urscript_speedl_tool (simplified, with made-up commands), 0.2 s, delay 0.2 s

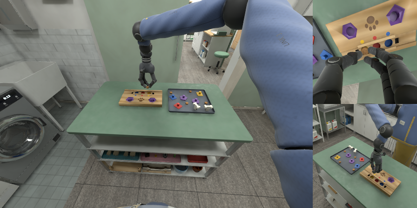R -65 440 708, 0 100 0, -92 0 40, 8, tips 0 -18 176, 15 17 179, -15 8 177. Base. Camera 556, 0 67 74, 100 0 0

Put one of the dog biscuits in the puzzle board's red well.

speedl(in_tool([0.016, 0.020, -0.001, 0.01, 0.00, 0.03]), a=5)
rq_move(255)
set_thumb([0.000, 0.000, 0.000])
set_index([0.000, 0.000, 0.000])
set_middle([0.000, 0.000, 0.000])
set_base([0.000, 0.000, 0.00])
